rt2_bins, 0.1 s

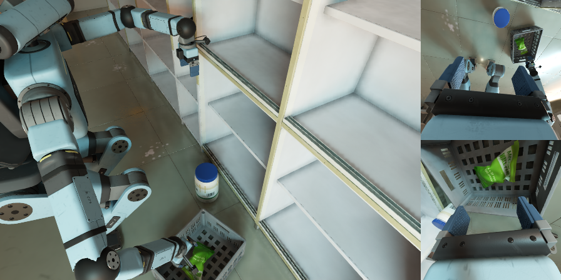R 305 -527 293, 29 12 -95, -89 -35 -31, 94. L 597 -34 876, 0 0 -100, 0 -100 0, 94. Camera 188 -997 1453, 33 63 -70, 88 -48 -1

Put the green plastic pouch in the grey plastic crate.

1 128 128 128 128 128 128 1 128 128 128 128 128 128 0
